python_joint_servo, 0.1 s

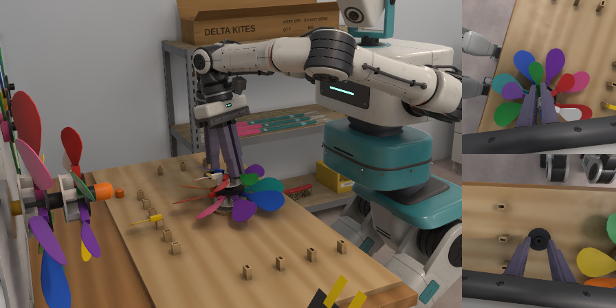R joints 96 53 -91 114 -85 92 68, 412 -222 51, 0 0 -100, 12 99 0, 36. L joints 112 1 -106 72 -64 98 1, 447 20 110, -10 24 -97, 92 40 0, 8. Torso joints 212. Base. Camera 884 1029 533, -37 -87 -33, -91 40 -4
right.servo_j([1.682, 0.922, -1.596, 1.994, -1.480, 1.604, 1.192])
right.gripper.move(0.036)
left.servo_j([1.958, 0.013, -1.848, 1.263, -1.116, 1.710, 0.012])
left.gripper.move(0.008)
torso.move(0.212)
base.move(0.000, 0.000, 0.000)

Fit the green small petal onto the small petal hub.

left.gripper.move(0.013)
